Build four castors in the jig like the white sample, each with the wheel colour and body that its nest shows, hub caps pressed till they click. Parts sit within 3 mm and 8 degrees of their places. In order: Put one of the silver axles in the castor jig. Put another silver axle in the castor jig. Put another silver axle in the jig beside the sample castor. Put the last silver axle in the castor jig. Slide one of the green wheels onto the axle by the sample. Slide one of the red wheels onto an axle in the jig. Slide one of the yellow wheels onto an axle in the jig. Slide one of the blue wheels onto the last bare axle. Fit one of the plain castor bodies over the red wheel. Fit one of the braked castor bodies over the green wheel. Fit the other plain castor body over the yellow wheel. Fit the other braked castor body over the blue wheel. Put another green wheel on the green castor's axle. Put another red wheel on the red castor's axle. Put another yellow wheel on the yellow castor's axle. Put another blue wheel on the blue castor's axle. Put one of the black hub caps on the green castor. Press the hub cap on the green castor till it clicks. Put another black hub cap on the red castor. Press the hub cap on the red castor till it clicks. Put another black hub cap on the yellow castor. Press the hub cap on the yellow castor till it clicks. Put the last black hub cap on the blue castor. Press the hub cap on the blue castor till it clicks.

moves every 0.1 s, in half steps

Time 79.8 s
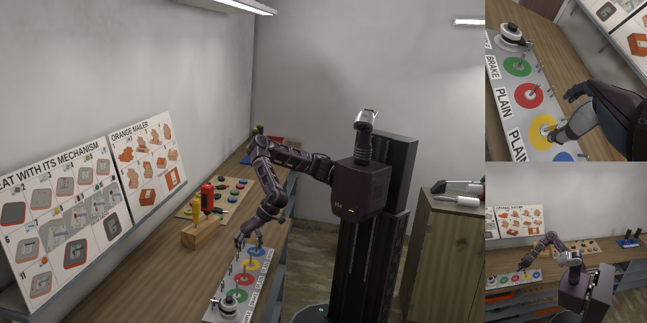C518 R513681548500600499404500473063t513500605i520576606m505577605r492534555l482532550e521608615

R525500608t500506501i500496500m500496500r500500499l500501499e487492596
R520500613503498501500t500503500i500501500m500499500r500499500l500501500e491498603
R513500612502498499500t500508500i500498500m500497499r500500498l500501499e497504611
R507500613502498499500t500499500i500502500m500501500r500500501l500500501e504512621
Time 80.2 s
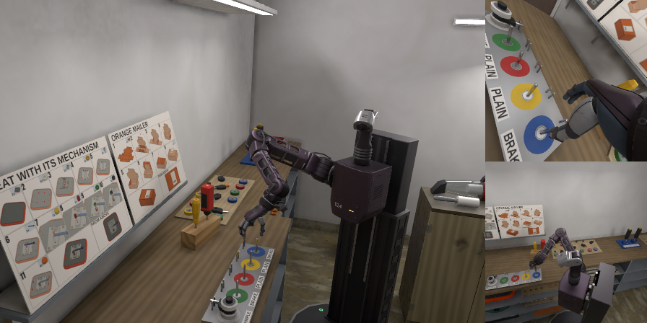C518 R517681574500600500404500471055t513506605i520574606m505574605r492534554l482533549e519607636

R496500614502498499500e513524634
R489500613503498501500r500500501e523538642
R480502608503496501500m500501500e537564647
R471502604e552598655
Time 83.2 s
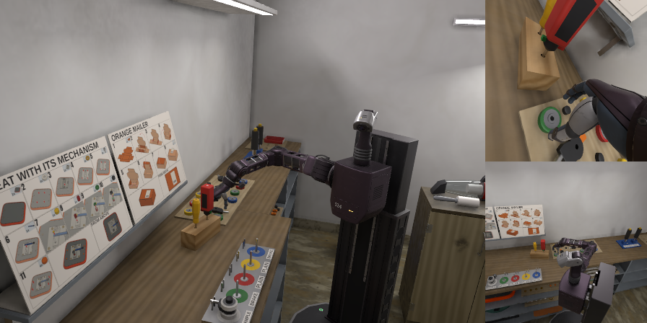C518 R478689643500600500406500465060t513503605i520576606m505576605r492534555l482533550e549642697

R502522499
R502534499
R502538499t500502500i500496500m500495500
R502536499
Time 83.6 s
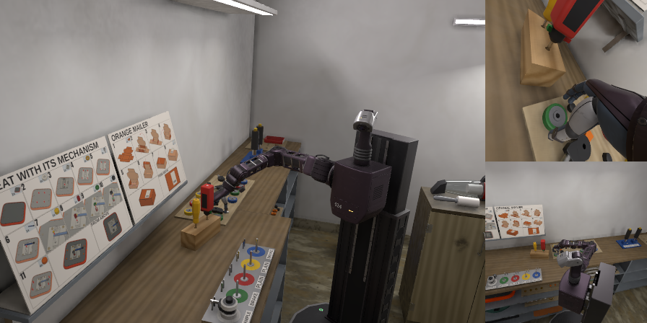C518 R479696643500600501406500465059t513503605i520575606m505575605r492534555l482533550e549641697

R502526499m500495500
R502516499t500502500i500496500m500495500
R501508497i500496500m500495500
Ri500496500m500495500
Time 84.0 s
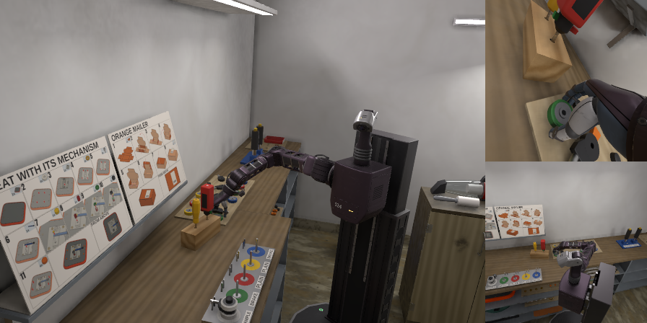C518 R479700643500600500406500465051t513506605i520570606m505568605r492534555l482533550e548641696

Rt500502500i500496500m500495500
Ri500495500m500495500
Rt500502500i500495500m500495500
Rt499498500i500495500m500500499
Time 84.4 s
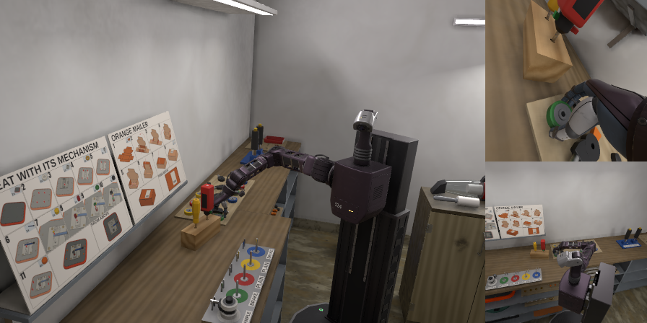C518 R479700643500600500406500465046t513506605i520565606m505564606r492534555l482533550e548641696

Ri500494500
Rt500503499i500498499m500497499
R502488499t501515499i500495499m500492499r500500498l501500498e505508502
R502466499t502524497i499492498m500489497
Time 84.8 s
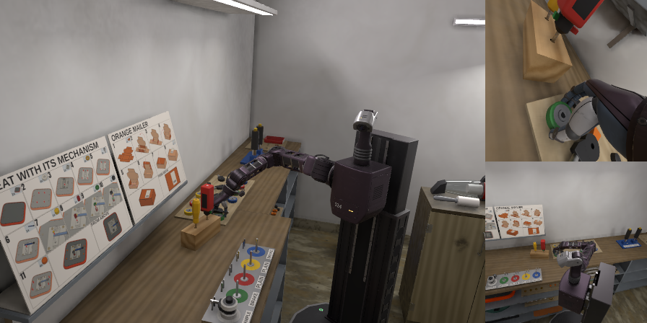C518 R479699643500600500406500465044t513505605i520562605m505562605r492534555l482533550e548642697

R507442492500498500500t502524497i499490498m500489497r500500497
R518424478t502525496i499487497m500487496l500500498
R533424455500496500500r500500498
R550440430499496498500r500500498l500500498
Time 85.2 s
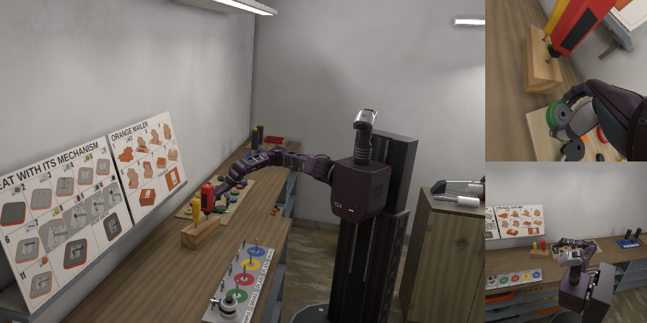C518 R482685638500600500407500464042t513507604i521562605m506562605r492534552l482533547e549642697

R560462414499494498500r500500498l501500498
R568476406500494500500
R568484402500494500500r500500498l500500498
R563488402500492500500
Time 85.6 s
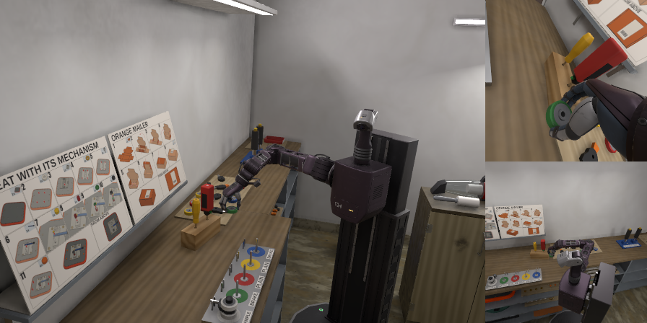C518 R495679620500600500408500460042t513507604i521562605m506561605r492534550l483533545e543637692

R560490399
R558492396499496498500r500501498l500501499
R552492394e431450409
R547492392
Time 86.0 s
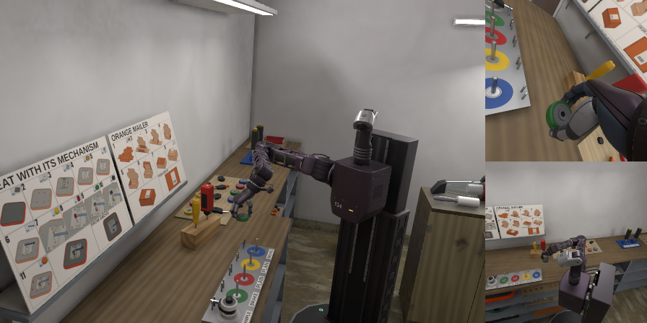C518 R507678599500600500410500457042t513507604i521562605m506561605r492534548l482534544e529629677

R537488390e442440382
R535490385r499501499l500501499e454430367
R526490385e470432363
R517490385e486438368
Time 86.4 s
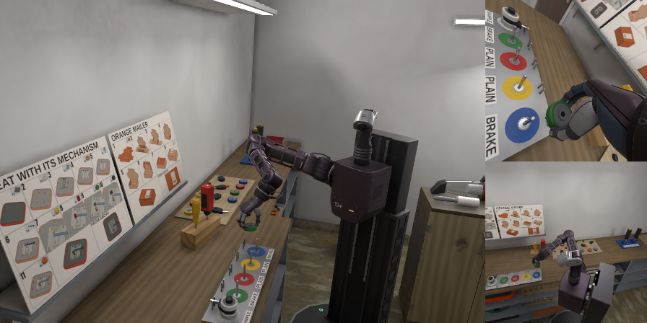C518 R513676579500600500410500457042t513507604i521562605m506561605r492535547l482535543e519615650

R509490384e498448374
R501490386e506468381
R496488384498502501500
R490490385
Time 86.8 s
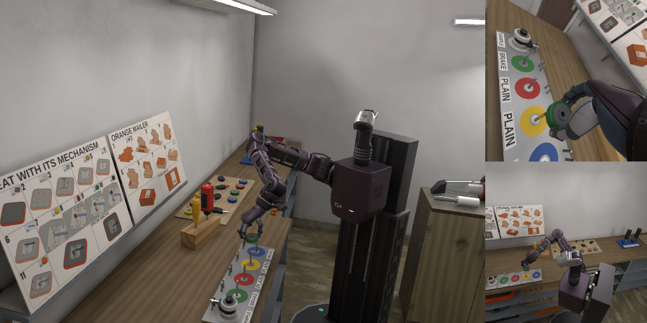C518 R514674552500600500409500458042t513507604i521562605m506561605r491535547l482535543e519608625

R485490385
R479490385500498500500
R476490389e526514409
R474492393498498501500e532518411
